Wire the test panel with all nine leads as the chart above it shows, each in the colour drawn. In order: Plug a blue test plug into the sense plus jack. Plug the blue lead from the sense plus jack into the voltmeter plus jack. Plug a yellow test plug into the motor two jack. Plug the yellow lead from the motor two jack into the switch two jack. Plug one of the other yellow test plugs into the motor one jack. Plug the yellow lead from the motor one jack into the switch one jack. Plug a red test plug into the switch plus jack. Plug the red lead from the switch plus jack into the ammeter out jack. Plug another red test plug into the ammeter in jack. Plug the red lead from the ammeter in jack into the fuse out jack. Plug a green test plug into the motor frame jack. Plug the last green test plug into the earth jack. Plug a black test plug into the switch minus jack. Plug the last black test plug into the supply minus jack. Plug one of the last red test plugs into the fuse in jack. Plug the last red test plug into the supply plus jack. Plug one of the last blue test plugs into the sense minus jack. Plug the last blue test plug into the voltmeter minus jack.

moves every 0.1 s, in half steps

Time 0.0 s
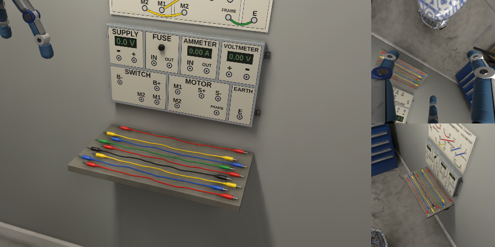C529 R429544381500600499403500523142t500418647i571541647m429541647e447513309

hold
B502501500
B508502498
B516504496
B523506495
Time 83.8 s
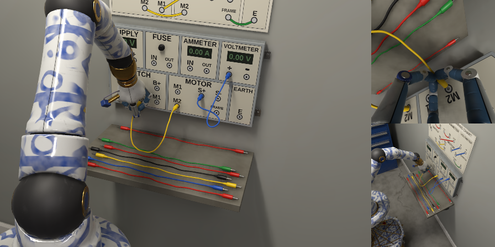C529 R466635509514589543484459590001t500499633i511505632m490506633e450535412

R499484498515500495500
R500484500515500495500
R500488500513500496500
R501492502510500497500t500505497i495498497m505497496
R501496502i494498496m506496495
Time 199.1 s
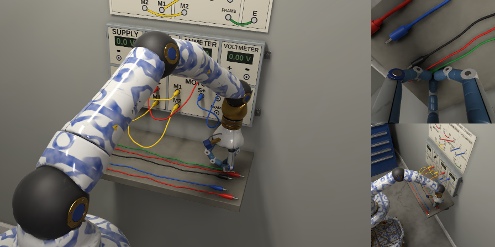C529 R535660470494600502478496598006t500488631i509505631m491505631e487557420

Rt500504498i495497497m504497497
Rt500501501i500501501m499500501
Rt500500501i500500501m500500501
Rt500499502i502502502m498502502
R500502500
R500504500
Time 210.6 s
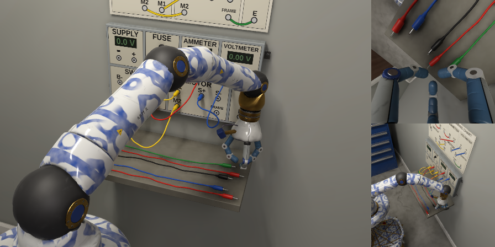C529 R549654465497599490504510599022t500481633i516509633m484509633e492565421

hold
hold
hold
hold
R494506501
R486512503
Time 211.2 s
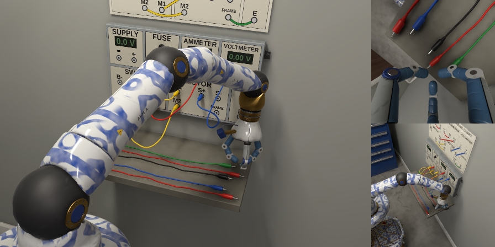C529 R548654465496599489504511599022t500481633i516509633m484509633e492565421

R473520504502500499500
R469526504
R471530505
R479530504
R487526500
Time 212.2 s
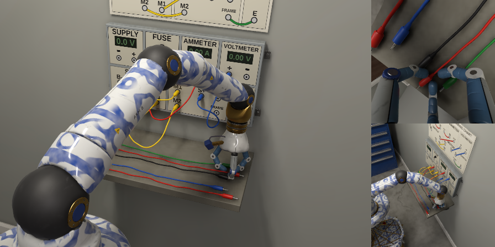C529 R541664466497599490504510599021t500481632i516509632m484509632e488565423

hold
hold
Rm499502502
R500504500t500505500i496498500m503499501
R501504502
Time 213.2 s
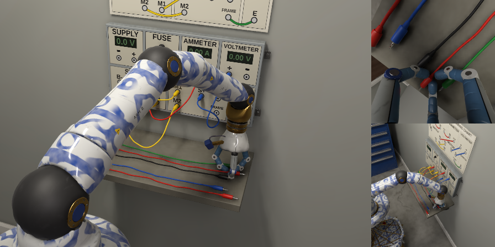C529 R541664467497599490504510599014t500483633i510506632m486507632e489566424

Ri496498500
Ri496498500
Ri496498500
Ri496498500
Ri496498500
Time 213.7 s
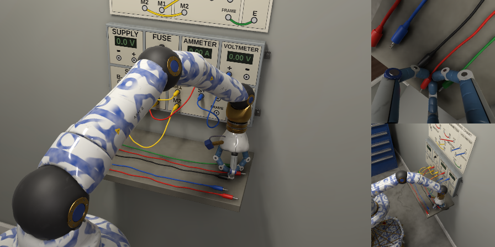C529 R541664467497599490504510599010t500483633i505503632m486508631e489566423

Ri496498500
R500504500i496498500
Rt500502499i499499499m501500500
Rt500505497i497498496m504498498
Rt500507496i494496494m508496496
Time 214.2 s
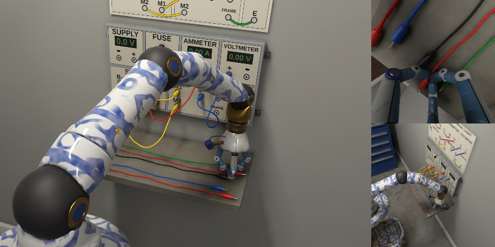C529 R541664467497599490504510599004t500485632i501501631m488507630e489566424

hold
Rt500505498i495497496m504498498
Rt500503499i497498498m501500500
Rt500502500i498498499m500500501
Rt500503499i497498498m501499500
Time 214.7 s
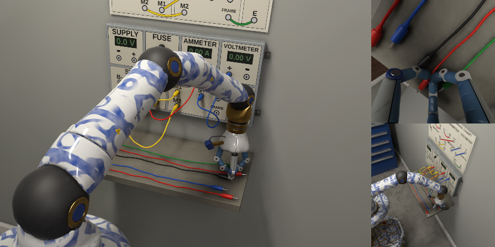C529 R541664467497599490504510599003t500486632i502501631m490506630e489566424

Rt500504498i496497497m502499499
Rt500505498i495496497m503498499
R500500500t500505497i494496495m505497497
R500494500t500506497i493495495
R499488494501500497500i494496495
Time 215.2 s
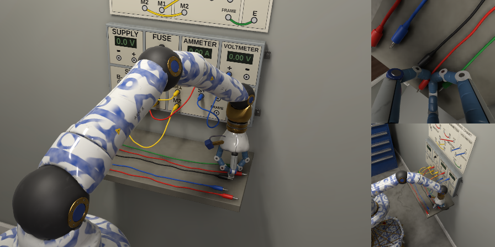C529 R541663467497599490504510599002t500487632i502502632m490506630e489566423

R496480482503498496500t500503498i496497497m502499499
R491472469506496495500t500503499i497497498m501500500
R486470449512492492500
R475470432515488490500i496497497m502499499
R461474421516482488500
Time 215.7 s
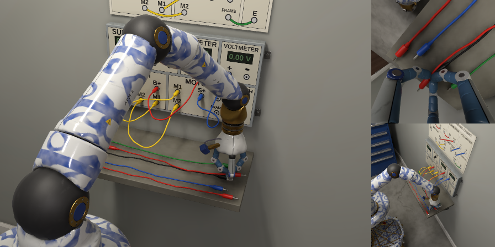C529 R537657455504600500497500600003t500487633i502502632m489506631e483549416

R451474424515476486500t500504497i495496496m503498498
R441470435513470487500t500505497i494496496m504497498e455418433
R435464454510466488500i493495495m505497497
R432458471504464491500t500506496i493495494m506497496
R430450485500462491500m505497497
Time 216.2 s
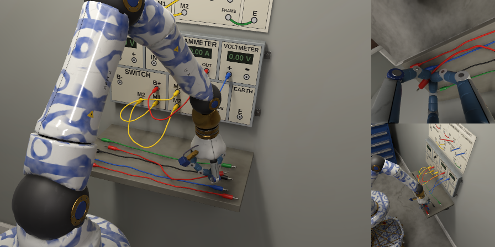C529 R523649443513598513471491595002t500487633i501502632m490506631e472528398

R431444496496462493500i492495494m505497497
R433440504495460494500t500507496i492494493m506497496
R436438510495460494500
R442432513495462494500
R448426517495462494500
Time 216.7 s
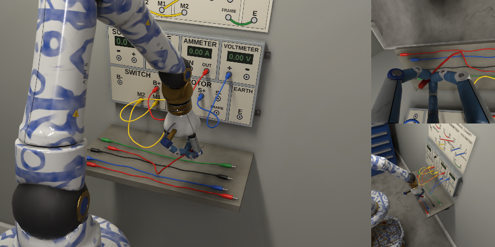C529 R505631445515598516437497577001t500487633i501502632m490505631e460519384

R454422520496462493500
R459418525496460491500
R462416528496460491500
R466416530497462490500
R471424537497464490500
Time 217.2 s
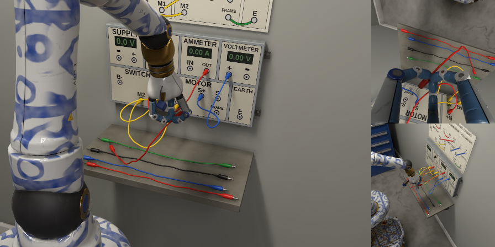C529 R495609452517597519414506551001t500487633i501502632m490505631e456515372

R481436547501466488500
R492452564504468485500
R506470580509472482500i492494493
R516486590512476483500
R523498591513482485500
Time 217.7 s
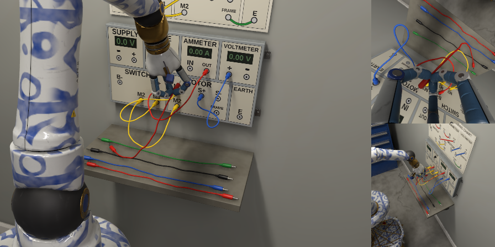C529 R495600471524593529405516527001t500487633i501502632m490505631e455516378

R527506585510488488500
R526512579507492492500
R524514566506496495500
R520514555
R515512539
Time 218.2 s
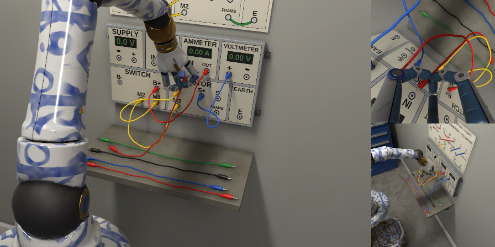C529 R501603489528590534405521523001t500487633i501502632m490505631e457522393

R511510526i493495494m505497497
R508506516t500505496i494495495
Rt500503498i496497497m502499499
hold
hold
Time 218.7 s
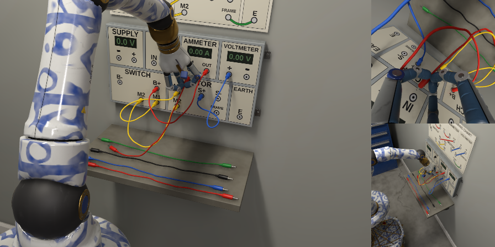C529 R503604492528590534405520523002t500487633i501502632m489506631e458524397

R501494502500498500500
R501490506
R501486511499496498500
R503486514499494498500
R503490514e497508513
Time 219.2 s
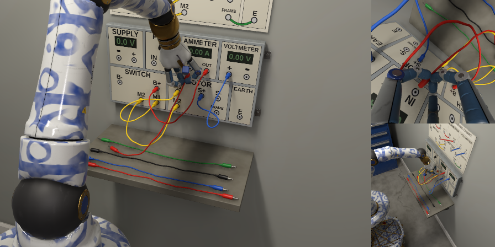C529 R503601494527590534404521520002t500487633i501502632m489506631e459525397

R503494510500498500500
hold
hold
hold
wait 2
R501500502
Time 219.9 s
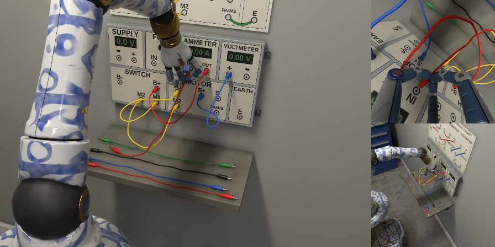C529 R503601495527590535404521520002t500487633i501502632m489506631e458526399

R500500504499500498500
R501500506
R502502508
R502502508
R502500508500498500500
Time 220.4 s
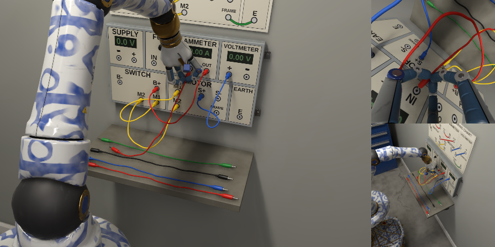C529 R503601497528590534404522520002t500487633i501502632m489506631e458527400

R501500506
R501502506
R499502507
R500502509
R501498497
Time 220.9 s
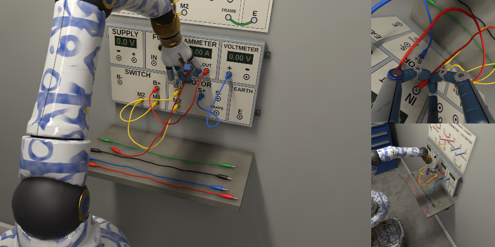C529 R503602498527590534404522519002t500487633i501502632m489506632e459528402

hold
hold
hold
hold
hold
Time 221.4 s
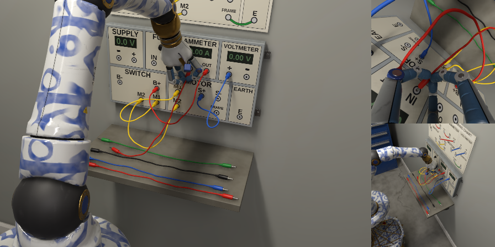C529 R504602498527590534404522519002t500487633i501502632m489506632e459527401

R498496501502500499500
R497492499508500498500
R499488498513498496500
R499484498515496495500t500505497i495496496m504498498
R497484499515496495500t500504498i496497497m503499499
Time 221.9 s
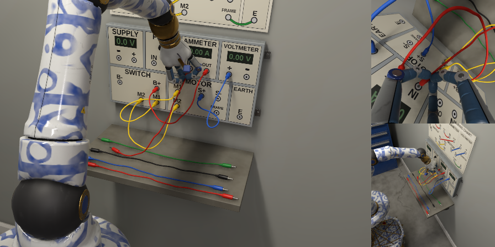C529 R503600498529586542405523519002t500487633i501502632m489506632e458525397

R496484502516498496500i495496496m504498498
R499488503513498496500t500505497
R500492504510498497500i494495495m505497497
Rt500506496i493494494m506497496
Rt500507496i492494494m507496496
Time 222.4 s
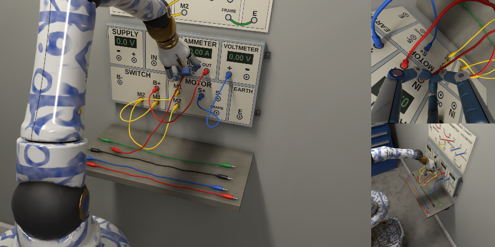C529 R503597498531581550405524520002t500487633i501502633m490505632e457522393

Ri492494493
Rm507496496
Ri491494493
hold
R503498510
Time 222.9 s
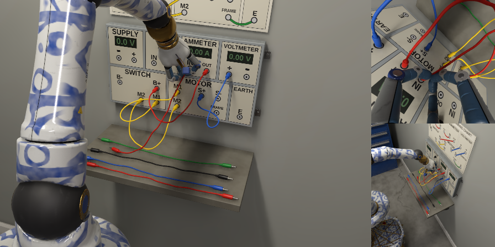C529 R503597498531581550405524520001t500488633i501502633m490505632e457522393

R506498517
R508498521
R505498515
R505502515
R504502513t500507496
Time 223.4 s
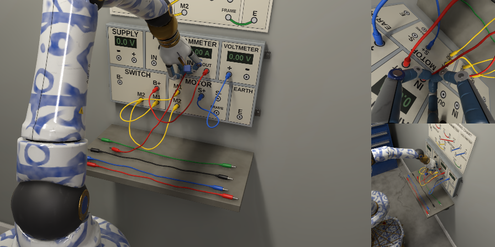C529 R504596500531581550405524520001t500488633i501502633m491505631e457523395

hold
R503500510
R503500510
hold
R504502512
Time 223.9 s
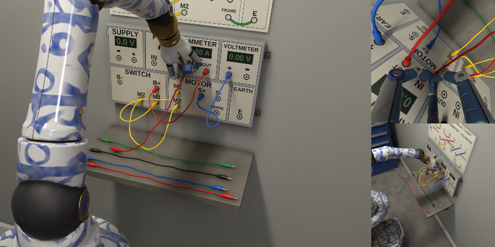C529 R504596501531581550405524520001t500488633i501502633m490505632e457524395

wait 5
R503504514
hold
hold
hold
hold
R504502516
hold
hold
R501502515
hold
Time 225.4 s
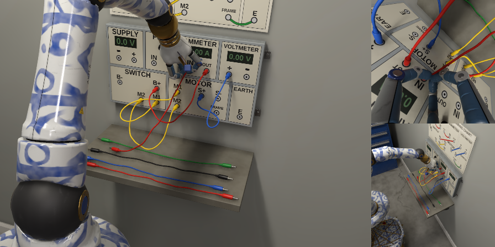C529 R504596501531581550405523521001t500488633i501502633m491505631e457524396

hold
hold
hold
R504502516
hold
hold
R501504515
hold
R504504516
hold
hold
R502504517
R502502517
R501502515
hold
R502502517
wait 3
R501502515t500506496i493495494m505497496
R500500513t500501498i502500497m500500498
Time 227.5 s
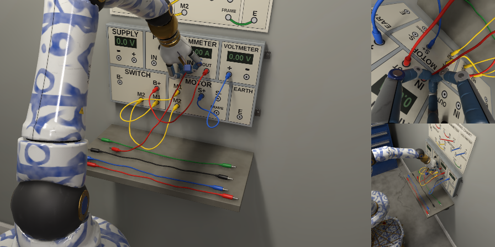C529 R504596501531581550405523521001t500488632i501502632m490505631e457524396

R500498509t500495500i512506500m495503501
R498494501t500493501i515508501m493504502
R494488487500500500500t500492502i517508502
R488484472t500494502i509504501
R483482453t500498500i503501500
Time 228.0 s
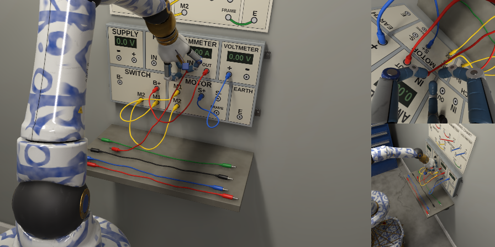C529 R502594497531581551405523521023t500480633i517510632m484509633e457522392

R476482438496500500500t500501500
R472488429492502502500i499500500
R467498425487502504500t500501500
R464510424479502508500
R464520427471504510500
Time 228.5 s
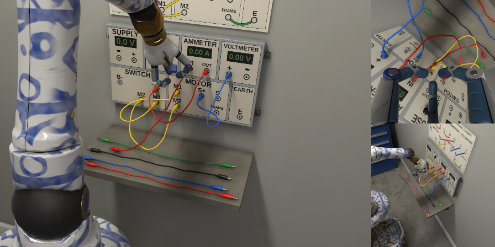C529 R494593478529586542404522519022t500481633i517510632m483509633e454516377

R463530434465504511500
R461536439462504512500
R460540442461506515500
R455544446462506514500
R450550458466506512500
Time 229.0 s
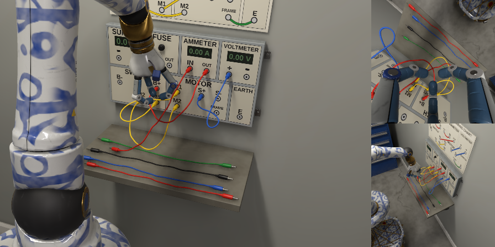C529 R483603462520597512403518518022t500481633i516510632m483509633e453516378

R443556470471504510500
R437564485479504508500
R427570496485504505500
R420574506489504505500
R418578514493504504500
